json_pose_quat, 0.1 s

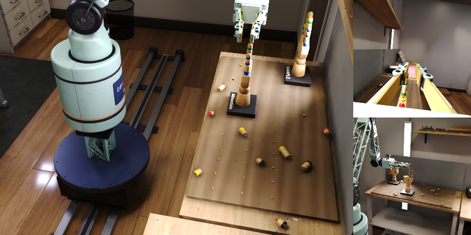R 665 -185 303, -1 -100 0, -100 1 0, 26. Base. Camera 690 -1370 917, -16 75 -64, 98 21 0
{"arm": {"position": [0.665, -0.185, 0.303], "rotation": [0.500, 0.499, -0.503, 0.498], "gripper": 0.026}, "base": [0.000, 0.000, 0.000]}

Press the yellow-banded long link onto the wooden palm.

{"arm": {"position": [0.669, -0.169, 0.308], "rotation": [0.497, 0.506, -0.504, 0.493], "gripper": 0.033}}
